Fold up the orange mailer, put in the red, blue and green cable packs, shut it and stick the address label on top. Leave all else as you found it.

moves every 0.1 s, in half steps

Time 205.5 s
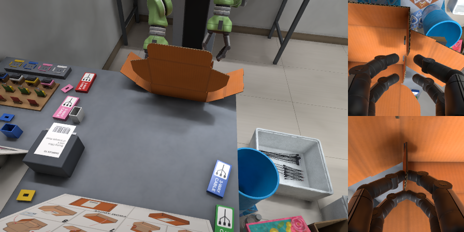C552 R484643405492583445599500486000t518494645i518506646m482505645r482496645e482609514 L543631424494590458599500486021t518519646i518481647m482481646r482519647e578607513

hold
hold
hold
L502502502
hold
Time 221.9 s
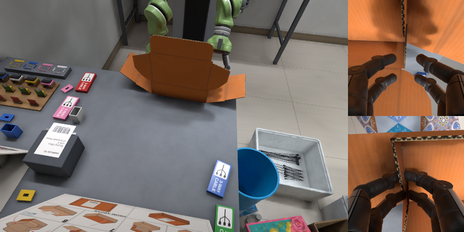C552 R487652417498600490598500480000t518490645i518503644m482508646r482494645e483601498 L541636400485579441598503479030t519523647i518477646m482477646r482523646e576613507

L524450503541506499500
L514468501529504498500
hold
hold
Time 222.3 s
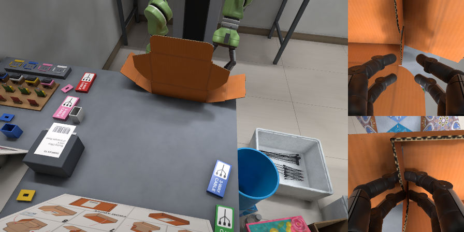C552 R487652417498600490598500480000t518490645i518503644m482508646r482494645e483601498 L544631401484588455597506477030t519523647i518477646m482477646r482523646e574607496

hold
Rt500517491i500476486m500471483r500527484 L540508496518502504500t500505500i500494500m500494500r500506500
Rt500528482i500464472m500458468r500539470 L581512493535504508500t500511500i500489500m500489500r500511500
R498524502t500530480i500461468m500456464r500542466 L603514490543504509500t500512500i500488500m500488500r500512500
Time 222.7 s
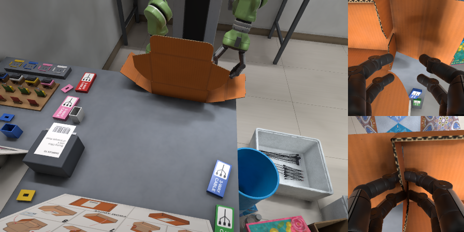C552 R487653417498600490598500480000t518491644i518503643m482507645r482495644e483601498 L554632401480593470596513477043t519530647i518471647m482471647r482529647e575605492

L603514490545504510500
L603518488542506513500
L604522484537504518500
L605532480532502521500
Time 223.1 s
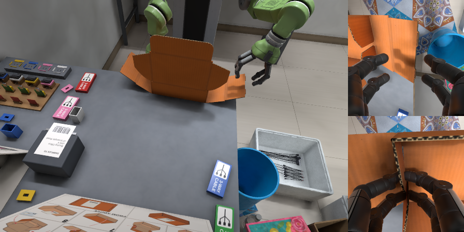C552 R487653417498600490598500480000t518491644i518503643m482507645r482495644e483601498 L576636399468595498593531480055t519535647i518465646m482465647r482535646e583596476

L599540479528502522500
L573558483518502522500e553476446
L543574489508500520500
L511582498503500515500
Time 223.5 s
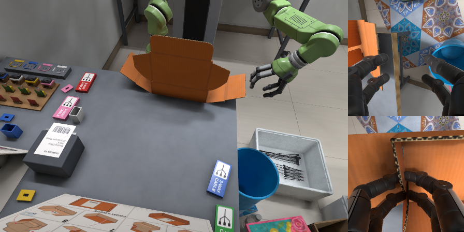C552 R487653417498600490598500480000t518491644i518503643m482507645r482495644e483601498 L589648397453587510586548483055t519535647i518465646m482465647r482535646e594591464

L492574500502500511500
L487550501
hold
L496506499498498500500
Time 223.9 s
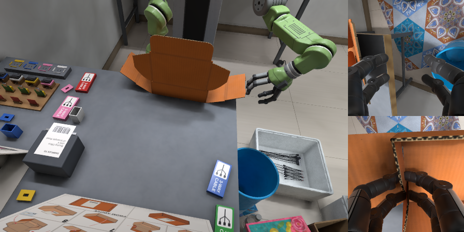C552 R487653417498600490598500480000t518491644i518503643m482507645r482495644e483601498 L588655397449586510584552483055t519535647i518465646m482465647r482535646e595594463

L496504499
hold
L496500499
L490484500
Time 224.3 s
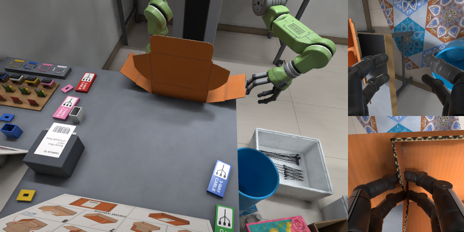C552 R487653417498600490598500480000t518491644i518503643m482507645r482495644e483601498 L587655397449585510584552484055t519535647i518465646m482465647r482535646e595594463

L481468502
L475460503502500502500
L471460504
L460456506
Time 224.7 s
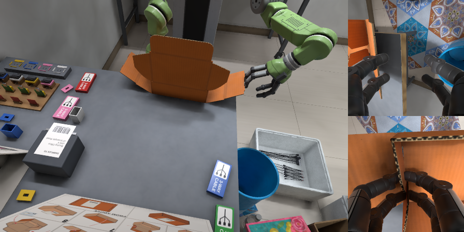C552 R487653417498600490598500480000t518491644i518503643m482507645r482495644e483601498 L582646398448585510583553484054t519535647i518465646m482465646r482535646e593593465

L445452508
L434458512502502502500
L426470512
L421486513502500502500
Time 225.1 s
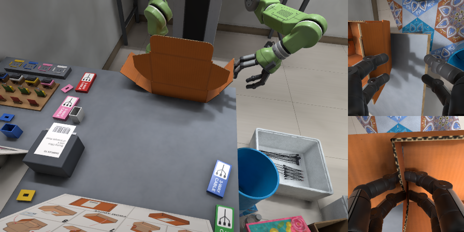C552 R487653417498600490598500480000t518491644i518503643m482507645r482495644e483601498 L570638400448585510583553484055t519535647i518465646m482465646r482535646e588593469

L421502513502500502500i500499501
L426514512501500504500
L432520512501500504500
L443518510501500504500i500499500
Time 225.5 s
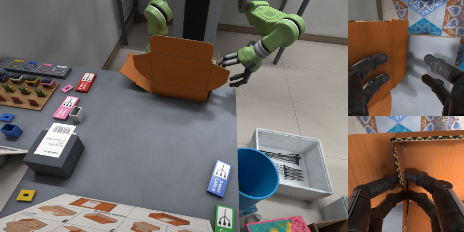C552 R487653417498600490598500480000t518491644i518503643m482507645r482495644e483601498 L553640404446583511582555484055t519535647i518464647m482465646r482535646e582598472

L455514509
L464512504
L466510505
L466514505498500498500
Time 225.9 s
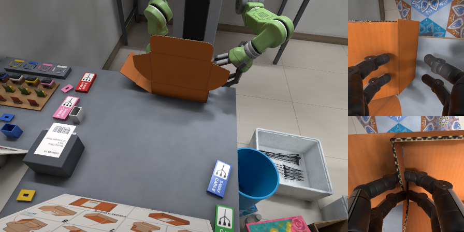C552 R487653417498600490598500480000t518491644i518503643m482507645r482495644e483601498 L547641405445583511581556484051t519535647i518468646m482468646r482535646e580600474

L464518504499500496500t500497500i500501501m500501501r500497500
L464522504498500491500t500496499i500504500m500504500r500495499
L468524505497500485500t500486497i500518496m500520496r500480496
L474520505496500479500t500476493i500532489m500534488r500467489
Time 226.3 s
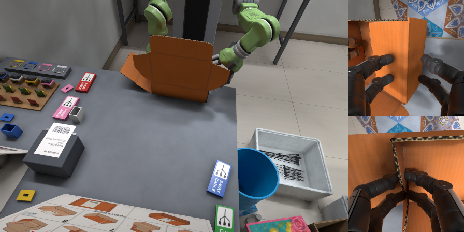C552 R487653417498600490598500479000t518491644i518503643m482507645r482495644e483601498 L540643406451587510585550483034t519527645i518477644m482476645r482524645e576601476

L479518504495498474500t500478493m500530488r500470489
L485520503494498470500t500505503i500492504m500493503r500508504
L485522503494500470500t500503503i500497504m500497504r500501503
L485528503496502471500t500501502i500496503r500500502
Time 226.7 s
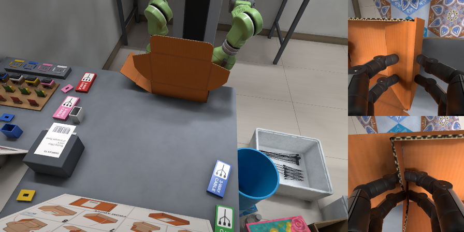C552 R487653417498600491598500479000t518491644i518503643m482507645r482495644e483601498 L538646407470595505593531482027t519523646i518481646m482481645r482523645e572601477

L490528500496502471500i500505499m500504499r500495499
L496528501496500471500m500505499r500494499
L498530500496500472500t500495498i500505498m500505498r500492498
L500528500495500474500t500495499i500505499m500505499r500491498
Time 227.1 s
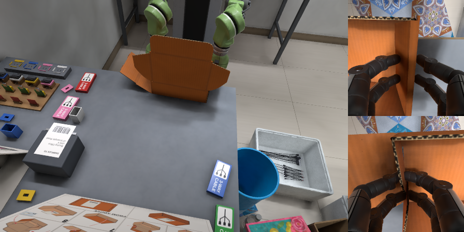C552 R487653417498600491598500479000t518491644i518503643m482507645r482495644e483601498 L538650406489599502598511481020t519521645i518485644m482484644r482520645e568601478

L502524498497500477500t500495498i500506498m500506498r500491497
L506520499496500479500t500495499i500506499m500506498r500491498
L509516498496500481500t500492498i500509497m500509497r500488497
L509512498498500481500t500493498i500509497m500509497r500489497
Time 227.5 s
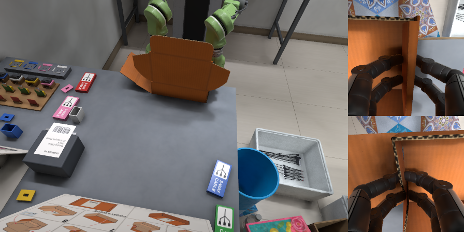C552 R487653417498600491598500479000t518491644i518503643m482507645r482495644e483601498 L540653406504600499598496481009t519514644i518490643m482489642r482513643e565601478

L509510496498500483500t500493498i500510497m500510497r500489497
L505510497499500487500t500494498i500511496m500511496r500489496
L502510498500500492500t500494498i500512496m500512496r500488496
L500510500499500494500t500494498i500512495m500512495r500488495
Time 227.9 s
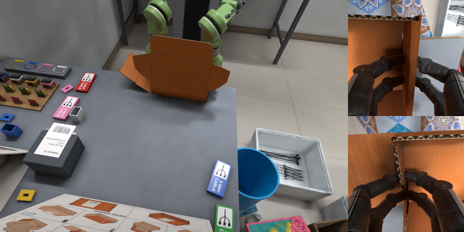C552 R487653417498600490598500479000t518491644i518503643m482507645r482495644e483601498 L540653406511599497598489481005t519512643i518491643m482491642r482512643e563600478

L498510500t500493498i500513495m500513495r500486495
L500508498503502507500t500492497i500513494m500514494r500485494
L502504498506502518500t500491496i500514494m500514494r500483493
L504502499507500524500t500489495i500514493m500514493r500481491
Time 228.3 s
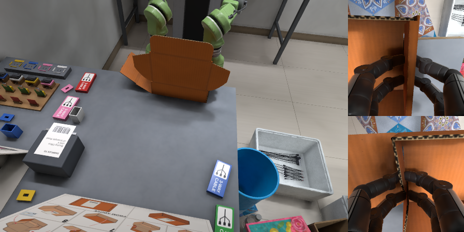C552 R487653417498600490598500479000t518491644i518503643m482507645r482495644e483601498 L540653406504600499598496481004t519513644i518492643m482492643r482512644e564600478

L504502499505500526500t500489495i500516492m500516492r500480491
L504500499505500524500t500488495i500518491m500518491r500480490
L502498498505500522500i500519490m500519490r500479490
L502498498505500522500t500488494i500521488m500521488r500478489
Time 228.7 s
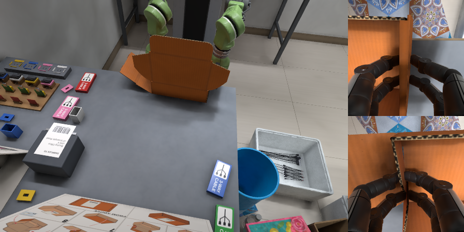C552 R487653417498600491598500479000t518491644i518503643m482507645r482495644e483601498 L540652406489599502598511481004t519511643i518491644m482491643r482511643e568601478

L502498498504500521500t500487494i500522487m500523487
L502498498503500515500i500524486m500524486r500477488
L500500498502500509500t500486493i500525484m500525484r500476487
Lt500486493i500527483m500527483r500476487
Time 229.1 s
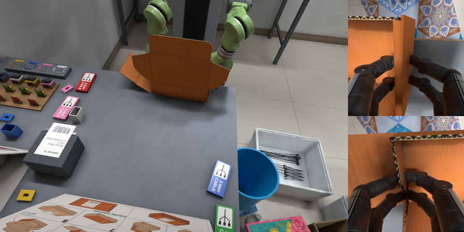C552 R487653417498600490598500479000t518491644i518503643m482507645r482495644e483601498 L540652406478598504596522482004t519511643i518491644m482491644r482510643e570602478

Lt500485492i500528482m500528482r500475486
Li500529481m500529481r500474486
Lt500484492i500530480m500530480r500473485
Lt500483491i500531479m500531479r500472484
Li500532478m500532478
L500500498t500482491i500532477m500533477r500471483
Lt500481490i500533476m500534476r500470482
Li500534475m500535475r500469481
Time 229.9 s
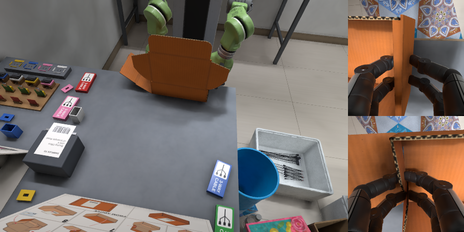C552 R487653416498600490598500479000t518491644i518503643m482507645r482495644e483601498 L540651406479598504596522482003t519510643i518491644m482491644r482510642e571602478

Lt500480489i500535474m500536474r500468481
Lt500479488i500536472m500536472r500467479
Li500537471m500537471
L500502500499500496500t500483491i500531478m500532478r500472484
L498506500498500483500t500488495i500525484m500526484r500478490
L498508500496500472500t500492497i500521488m500522488r500483493
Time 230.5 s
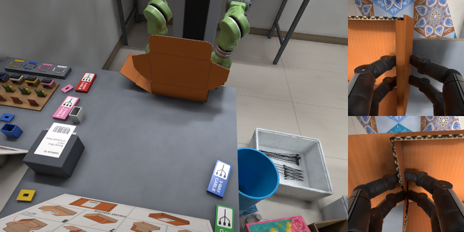C552 R487653416498600490598500479000t518491644i518503643m482507645r482495644e483601498 L540652406484599503597516481003t519510643i518491644m482491644r482510643e569602478

L496510499495500468500t500494498i500518490m500518490r500486495
L496510499493502468500t500495498i500515491m500516491r500488495
L498510500494502470500t500496498i500513493m500514493r500489496
L498514500496500472500i500511494m500512494r500490496
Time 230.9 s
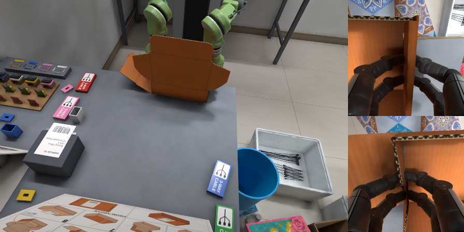C552 R487653416498600490598500479000t518491644i518503643m482507645r482495644e483601498 L540653406509600498598491481004t519512644i518492643m482492643r482512644e564601478

L498516500495500474500t500496499i500510495m500510495r500490496
L500518500496500479500t500496499i500508496m500509496r500490496
L500520500499500487500i500507497m500508496r500490496
L502520498501500494500t500496498i500506498m500507497
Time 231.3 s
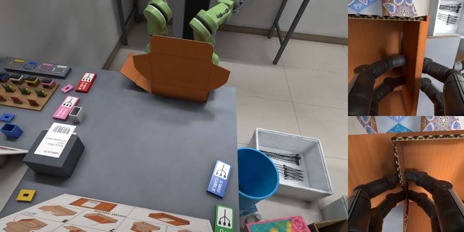C552 R487653416498600490598500479000t518491644i518503643m482507645r482495644e483601498 L540653406521598495596478482004t519514645i518493641m482493642r482513644e561600478

Li500505499m500505498
Li500504500m500505499
Lm500504499
hold
L504516501502500498500t500497499i500504499m500503500r500491497
Li500503499m500503500r500492497
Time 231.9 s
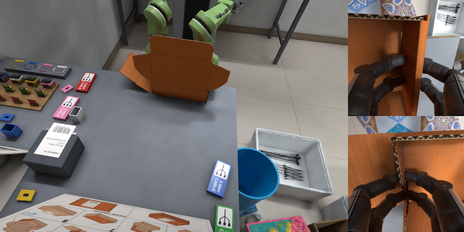C552 R487653416498600490598500479000t518491644i518503643m482507645r482495644e483601498 L540653406522597495596477482005t519514644i518492642m482493642r482513644e560600477

L502518500501500496500t500498499i500502499m500502500r500493497
Li500502500r500494498
L502516500501500496500t500499500i500502500
L502516500m500502500
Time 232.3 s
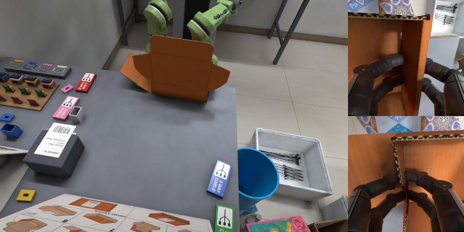C552 R487653416498600490598500479000t518491644i518503643m482507645r482495644e483601498 L540654406525597494595475482007t519514644i518491643m482492642r482513644e560600477

Lr500495498
L502514500502500498500
Li500502500e502488502
hold
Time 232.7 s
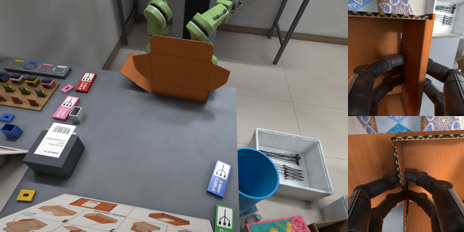C552 R487653416498600490598500479000t518491644i518503643m482507645r482495644e483601498 L540655406525597494595474482007t519514645i518491643m482491643r482513644e560599477

L502510500
hold
R499524504504500499500t501524485i500467476m500462472r500536474 Lt500496498i500506497m500506498r500492497
R500526502509498498500t501519490i500473483m500468480r500529481 Li500507497m500507498r500491497
R500526502511498498500t500516492i500477487m500472484r500525485 Lt500496498
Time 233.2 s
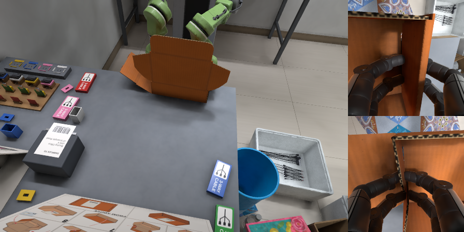C552 R487653416499600492598500480000t518491644i518503643m482507645r482495644e483600497 L540655406525597495595474482006t519513644i518491643m482491643r482513644e560599477

R498528502511500498500t500513494i500480490m500475487r500522488 Lr500491497
R498530502511500498500t500512495i500483492m500478489r500520490
R498530502513500499500t501511496i500485493m500479490r500518491 Lm500507497
R496532501511500498500t501510496i500486494m500481491r500517492
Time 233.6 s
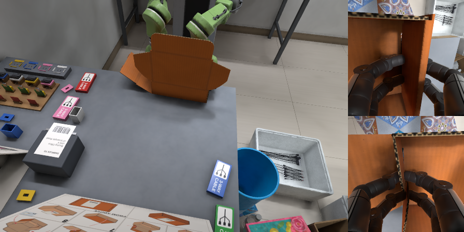C552 R487653416499600498598500481000t518490645i518503643m482507645r482495644e483599493 L540655406525597494595474482006t519513644i518491643m482491643r482513644e560599477

Ri500487494r500516493 L502512500
R498526502504500499500t500509496m500482492r500515493 L502514500
Rm500483492 L502516500
Ri500488495 L502516500m500506498r500490496
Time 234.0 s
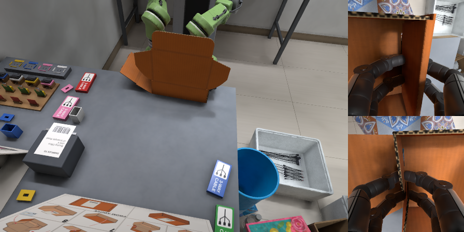C552 R487654416500600501598500481000t518489645i518503643m482508646r482494645e483598492 L540655406525597494595474482006t519513644i518492643m482492642r482513644e560599477

Rr500514493 L502518500i500505498
hold
Rt500508497i500489495m500484493r500514494 Li500505499
R498524502 Li500504499m500505499
hold
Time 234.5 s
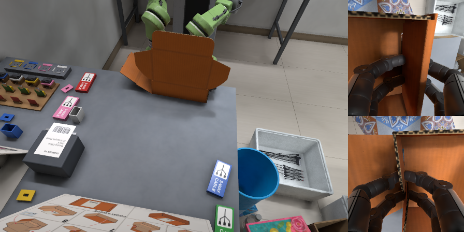C552 R487654416500600501598500481000t518489645i518503644m482507646r482494645e483598492 L540655406525597494595474482005t519514644i518492642m482492642r482513644e560599477

hold
L506514501505500515500i500503500m500504500r500491497
L508512500508500530500t500497499i500502500m500503500r500492497
L508510500510502537500t500498499i500501500r500493497
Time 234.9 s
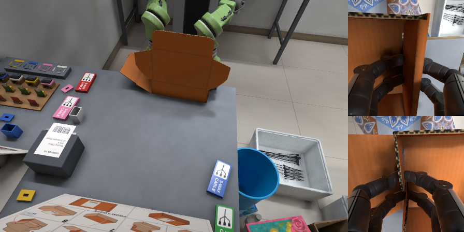C552 R487654416500600501598500481000t518489645i518503643m482507646r482494645e483598492 L540655406512599497597488481006t519513644i518491643m482491643r482512644e562600478

L508508500510502539500t500499500m500503499r500494498
L508506500510500539500r500495498
L508504500508500539500i500504499
L508502500508500539500m500505498r500497499
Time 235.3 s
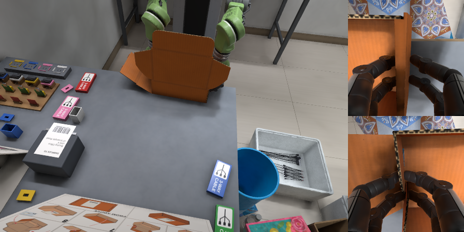C552 R487654416500600501598500481000t518489645i518503643m482507646r482494645e483598492 L541655406485599502597515481007t519513644i518489644m482489644r482511643e569602478

L506502499508500539500i500504499m500504499
L507500497510500539500m500504498
L507498497508500537500
L504498499505500524500r500498500
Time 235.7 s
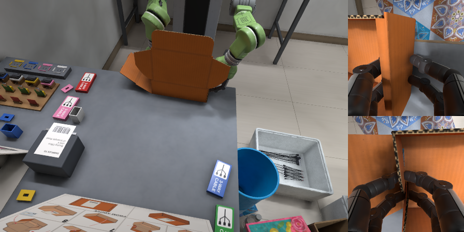C552 R487654416500600501598500481000t518489645i518503643m482507646r482494645e483598492 L541654406461592508590540483009t519512644i518488645m482488645r482511643e574604477

L502500498
hold
L502502498500500502500
hold
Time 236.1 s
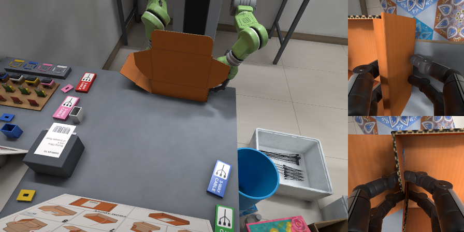C552 R487654416500600501598500481000t518489645i518503643m482507646r482494645e483598492 L541654406459591508589542483009t519512644i518488645m482488645r482511643e575604477

hold
Lt500497499i500510495m500511495r500494498
L500504498t500486493i500525486m500525486r500479489
Lt500476486i500539472m500539473r500466477
L500504500500500500500t500476485i500540470m500540470r500463474
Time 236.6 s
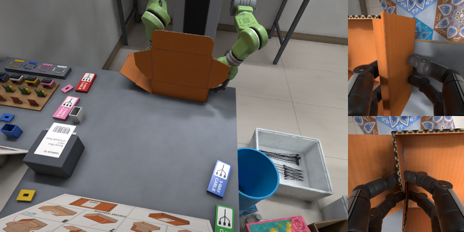C552 R487654416500600501598500481000t518489645i518503643m482507646r482494645e483598492 L541655406459591508589541483004t519509642i518489645m482489645r482510643e575604477

L500504500498500489500t500478486
L498504500497502477500
L496502499494502472500t500479487
L496504499494500470500
